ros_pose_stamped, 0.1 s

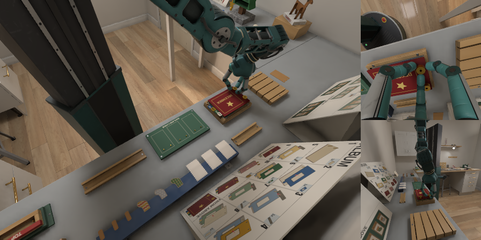R 312 364 57, 0 -1 -100, 95 31 0, 24, tips 0 -20 152, 18 10 152, -17 10 152. Base. Camera 367 -233 607, -28 50 -82, 88 47 -1
pose: {position: {x: 0.3120, y: 0.3637, z: 0.0572}, orientation: {x: 0.587, y: 0.809, z: -0.002, w: 0.002}}
gripper: {position: 0.0240}
thumb: {thumb_x: 0.0000, thumb_y: -0.0204, thumb_z: 0.1522}
index: {index_x: 0.0179, index_y: 0.0103, index_z: 0.1523}
middle: {middle_x: -0.0172, middle_y: 0.0100, middle_z: 0.1518}
base: {forward: 0.0000, left: 0.0000, turn_left: 0.000}

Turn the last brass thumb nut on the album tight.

pose: {position: {x: 0.3115, y: 0.3642, z: 0.0581}, orientation: {x: 0.513, y: 0.858, z: -0.002, w: 0.000}}
gripper: {position: 0.0239}
thumb: {thumb_x: 0.0000, thumb_y: -0.0204, thumb_z: 0.1520}
index: {index_x: 0.0175, index_y: 0.0101, index_z: 0.1520}
middle: {middle_x: -0.0173, middle_y: 0.0098, middle_z: 0.1518}
base: {forward: 0.0001, left: 0.0000, turn_left: 0.000}
